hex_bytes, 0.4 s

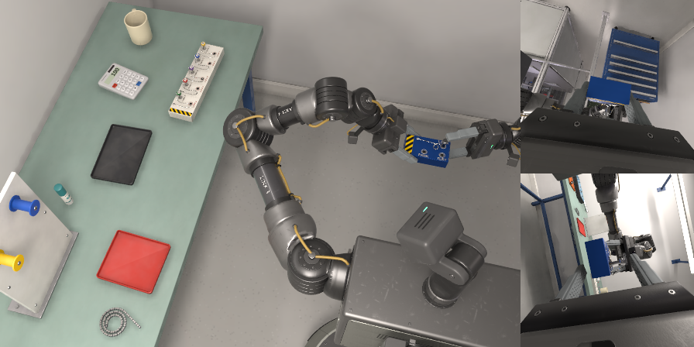R 406 1212 723, -98 -1 -19, 1 -100 0, 80. L 324 1220 726, 74 64 -19, 25 0 97, 60. Camera 1489, -5 88 48, 100 5 0

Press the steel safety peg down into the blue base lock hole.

8027FD55580080080046E8547EE7B57CE7F27E38BD
